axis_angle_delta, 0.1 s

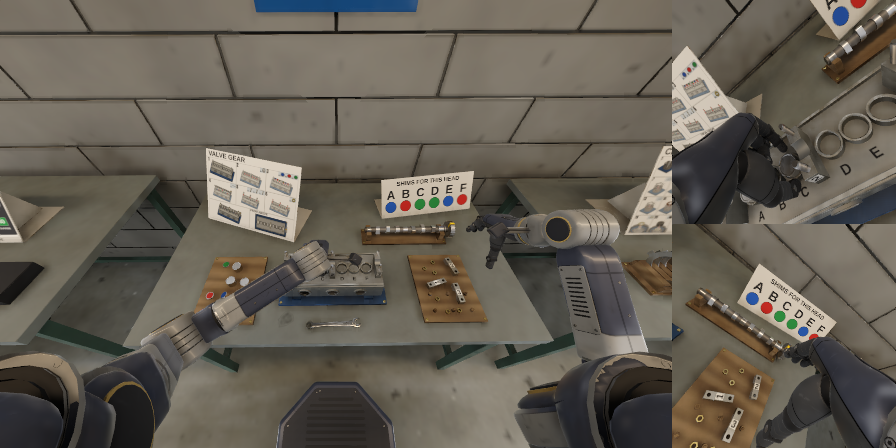R 467 -391 247, 0 0 -100, 100 0 0, 96, tips 15 -12 123, 21 106 124, 4 106 125, -13 107 122, -28 104 102. L 484 42 117, 0 1 -100, -100 -1 0, 25, tips 15 -19 125, 15 -74 126, 7 -44 66, -10 -41 58, -22 -41 52. Base. Head 0 49. Camera 111 -1 742, 66 0 -75, 0 -100 0

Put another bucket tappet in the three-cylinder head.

right rotation: -0.94 -0.34 0.01 0.1
left gripper: 2.6; thumb: 0.0 0.1 0.0; index: 0.0 -0.1 0.0; middle: 0.0 0.0 0.6; ring: 0.0 0.1 0.3; little: 0.0 0.0 0.4
base: 0.0 0.0 0.0
